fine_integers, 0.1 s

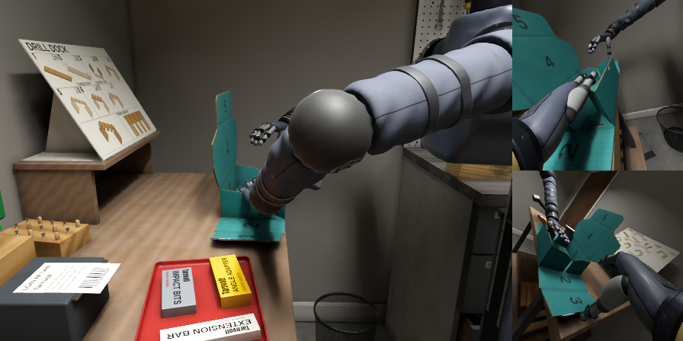R 533 -356 70, 27 55 -79, 34 71 62, 96, tips 15 -12 123, 21 106 124, 4 106 126, -13 106 122, -28 105 102. L 469 -23 -13, -3 -53 -85, -42 78 -47, 29, tips 55 -104 75, 26 -143 97, 4 -153 102, -18 -146 96, -40 -123 86. Base. Camera 333 835 339, 19 -94 -27, -98 -20 0
53339,-35612,7018,6359,27644,9527,9600,1471,-1238,12285,2077,10561,12413,390,10589,12569,-1279,10636,12178,-2783,10486,10189,46850,-2288,-1270,6058,-28294,7956,2898,5453,-10429,7463,2649,-14319,9716,404,-15335,10216,-1800,-14602,9622,-3975,-12288,8556,0,0,0

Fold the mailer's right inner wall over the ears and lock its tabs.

53562,-35577,6886,6376,27668,9520,9600,1477,-1245,12283,2070,10554,12415,386,10605,12567,-1274,10657,12172,-2770,10489,10198,46544,-1970,-3390,6049,-28278,7925,3245,5653,-10029,7863,2665,-14275,9754,407,-15344,10205,-1800,-14502,9722,-4075,-12273,8525,-2,0,1
